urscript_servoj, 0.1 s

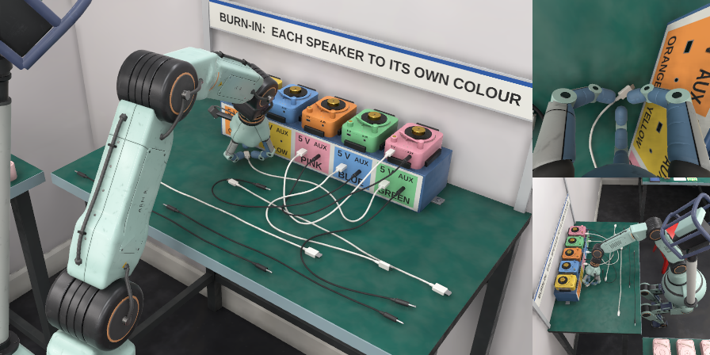R joints -8 12 92 21 43 8, 577 150 14, 29 33 -90, 94 -26 21, 19, tips 0 -18 133, 15 9 132, -16 9 132. Torso joints 11. Base. Camera -481 -704 828, 67 50 -54, 60 -80 1
servoj([-0.1478, 0.2166, 1.6123, 0.3725, 0.7568, 0.1320])
rq_move(220)
set_thumb([0.000, -0.018, 0.133])
set_index([0.015, 0.009, 0.132])
set_middle([-0.016, 0.009, 0.132])
set_torso([0.011])
set_base([0.000, 0.000, 0.0000])

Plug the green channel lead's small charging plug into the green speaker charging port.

servoj([-0.1530, 0.2307, 1.6211, 0.3801, 0.7255, 0.1218])
set_index([0.015, 0.009, 0.133])
set_middle([-0.015, 0.009, 0.133])
